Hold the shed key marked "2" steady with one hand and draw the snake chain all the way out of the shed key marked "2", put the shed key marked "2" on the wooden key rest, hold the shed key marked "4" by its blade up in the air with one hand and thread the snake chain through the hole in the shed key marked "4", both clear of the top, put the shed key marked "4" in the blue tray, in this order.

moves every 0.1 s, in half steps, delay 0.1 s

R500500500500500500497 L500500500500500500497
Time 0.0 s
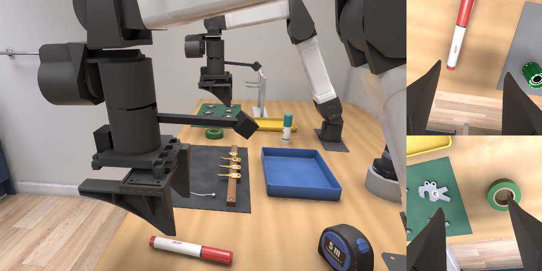C521 R521560468503600499479499402075 L491561323502600500480501402075

R496500489500496502500 L503500505502500502500
R486502473497488504495 L506502513503502507495
R477504454497478508500 L510502524504504513500
R470504436494468509495 L514500537505506519494
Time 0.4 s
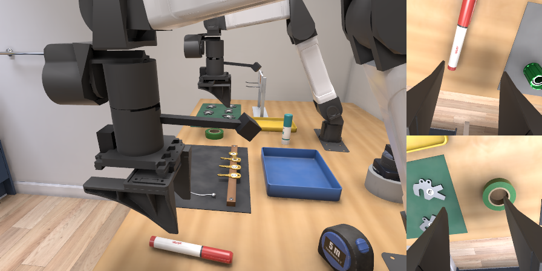C521 R519560463500600497487497401067 L492562325498600502478501402067

R464504425494464511500 L517500541507508521500
R462502421494464513494 L519500544509508522495
R462502421494464513500 L517502543509506522500
R462504421492462511495 L517502543509506522495
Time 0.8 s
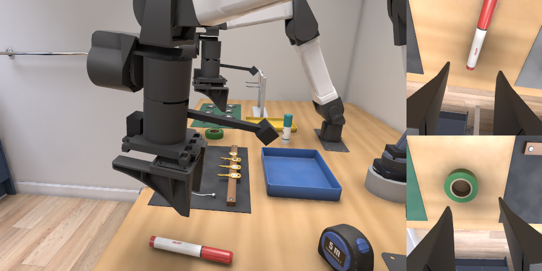C521 R513560450494600493508494401056 L495562333485599506473502404056

R462506421492462511500 L517502541509508522500
R463506419494462511495 L519502542509508522495
R463504419494462513500 L519502542507506521500
R463504419494462513495 L517504543507506521495
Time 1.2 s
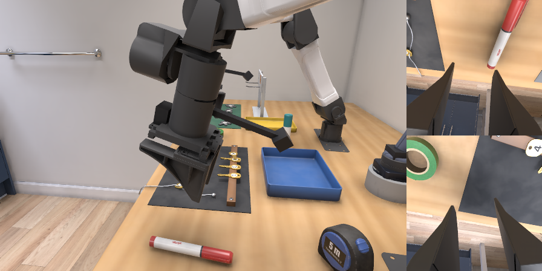C521 R506561435489598486534491406046 L498563341472595513468503405046

R463504419494462513500 L517506543506506523500
R463508419494462511496 L517506543508508524495
R465512419492462511500 L517508541509508522500
R465516417492462511496 L515512543507506521496
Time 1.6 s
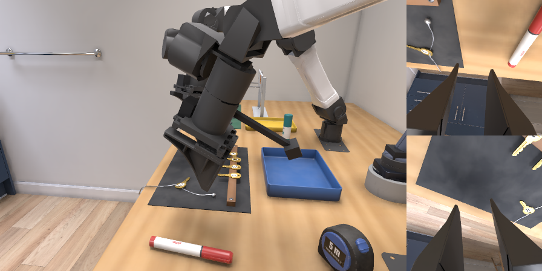C521 R499562419485596478557491419037 L501564350458589519463503407036

R467522416494464511500 L515518543507506521500
R465528415494464511500 L515524545507508521500
R468538414494462511500 L513532545509508522500
R470550412494462513497 L513540547507506521500
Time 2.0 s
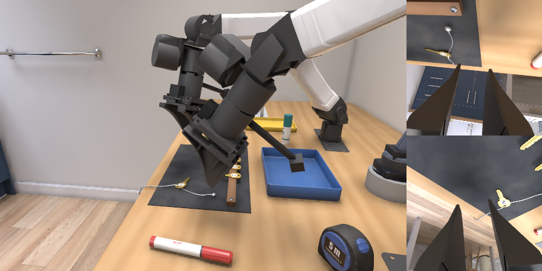C521 R492566402483594470576493436033 L504568359447581525458501409032

R477552421494466511500 L510540540505504517500
R482546438495474507500 L507532532506504513497
R486530459497482504500 L503522519505502509497
R493516481 L503514507501502504497
